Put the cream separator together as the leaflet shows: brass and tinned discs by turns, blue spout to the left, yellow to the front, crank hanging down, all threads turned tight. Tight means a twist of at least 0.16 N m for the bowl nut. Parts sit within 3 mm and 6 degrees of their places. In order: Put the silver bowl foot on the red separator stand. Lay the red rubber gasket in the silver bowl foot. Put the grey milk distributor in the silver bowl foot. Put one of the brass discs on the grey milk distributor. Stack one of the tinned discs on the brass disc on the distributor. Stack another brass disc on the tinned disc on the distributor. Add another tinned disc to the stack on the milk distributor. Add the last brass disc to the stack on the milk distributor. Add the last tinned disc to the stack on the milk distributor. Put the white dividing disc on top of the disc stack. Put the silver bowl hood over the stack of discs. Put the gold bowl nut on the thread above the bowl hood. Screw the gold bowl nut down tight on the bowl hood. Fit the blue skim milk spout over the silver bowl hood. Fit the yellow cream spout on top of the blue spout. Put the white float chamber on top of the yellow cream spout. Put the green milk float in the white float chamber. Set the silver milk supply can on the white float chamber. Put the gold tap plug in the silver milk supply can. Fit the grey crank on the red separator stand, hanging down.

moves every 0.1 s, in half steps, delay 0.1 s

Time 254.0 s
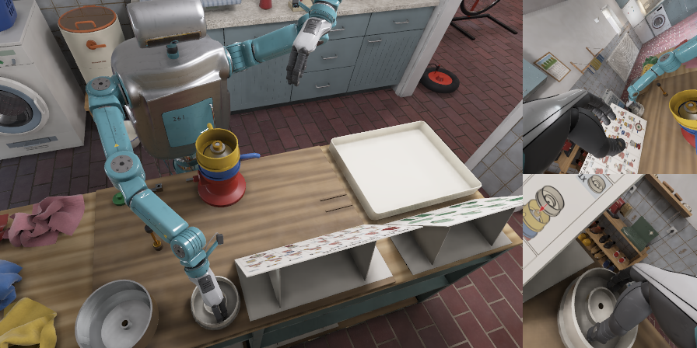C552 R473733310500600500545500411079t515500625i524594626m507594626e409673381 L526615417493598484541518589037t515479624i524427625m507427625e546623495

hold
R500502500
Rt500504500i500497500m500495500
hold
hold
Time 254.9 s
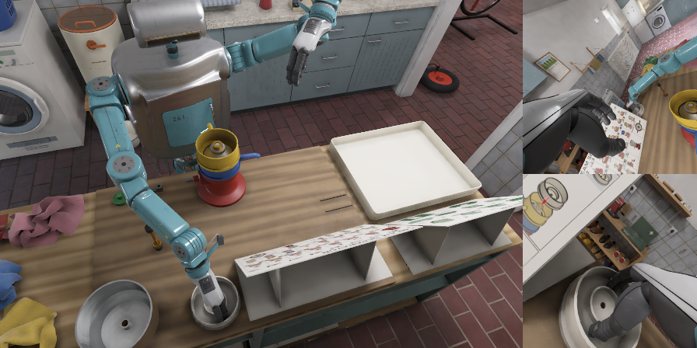C552 R473734310500600500545499411069t515505625i524589626m507588625e409673381 L526615417493598484541518589037t515479624i524427625m507427625e546623495

Rt500503500m500501500
Rt500499500i500497500m500501500
Ri500497500
Ri500497500
Rt500502500i500501500m500499500
Rt500508500i500498500m500496500
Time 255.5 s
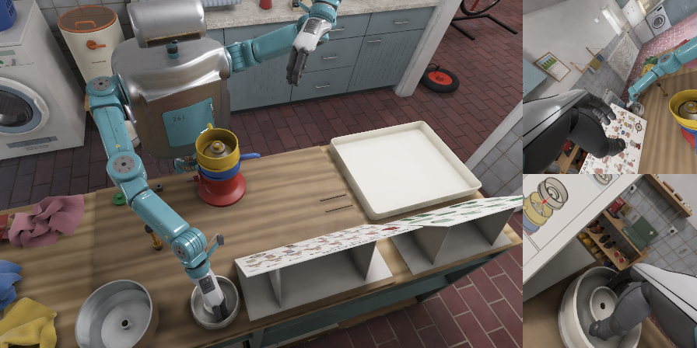C552 R473734310500600500545500411064t515507625i524586626m507587625e409673381 L526615417493598484541518589037t515479624i524427625m507427625e546623495

Rt501514499i500495499m500493499
Rt501515499i500493500m500492499
Rt501516499i499492500m500491499
Rt501516499i499491500m500490499
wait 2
R497478501
R497454503500498500500
R485428513500490500500e441456471
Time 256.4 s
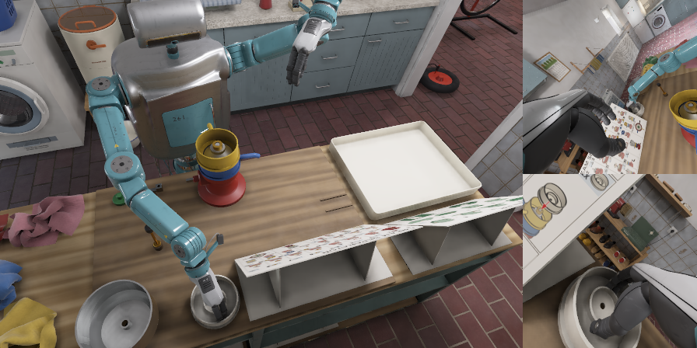C552 R473732311500600500545500411061t515509625i524584626m507585625e408673380 L526615417493598484541518589037t515479624i524427625m507427625e546623495

R472418527500482500500e417448466
R462412540502476501500
R461410550502472501500
R465412561502472501500
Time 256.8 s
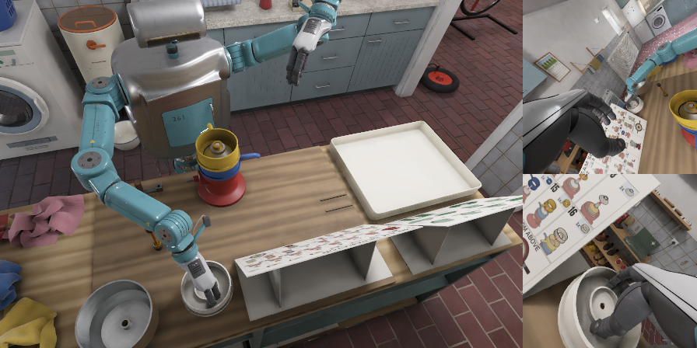C552 R468717315500600499555499416061t515509625i524584626m507585625e393663374 L526615417493598484541518589037t515479624i524427625m507427625e546623495

R469414567502472501500
R474416572502470501500
R479418574502470501500e446462504
R487422580503470499500e455462506
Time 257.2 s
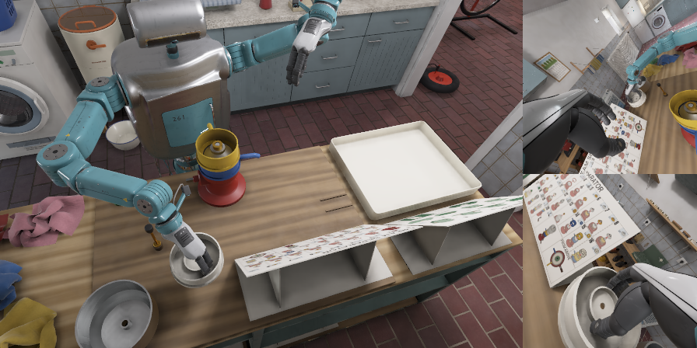C552 R461698331500600499572500431061t515509625i524584626m507585625e377656373 L526615417493598484541518589037t515479624i524427625m507427625e546623495

R494428585502472501500
R498430590502472501500
R504434592502470501500
R510440593502470501500
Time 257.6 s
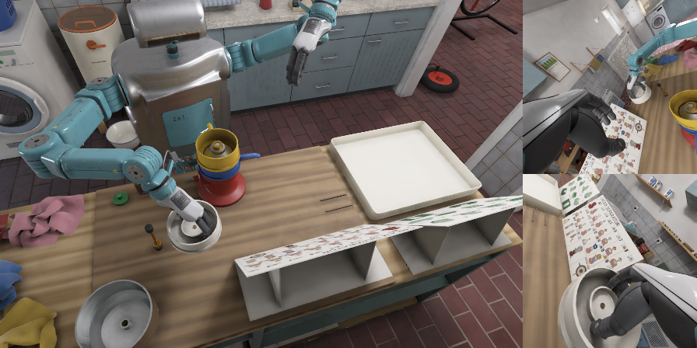C552 R460683349500600499585500447061t515509625i524584626m507585625e369649374 L526615417493598484541518589037t515479624i524427625m507427625e546623495

R516444595500470500500
R518448599500470500500
R521454602502472501500e515468505
R523462603502472501500
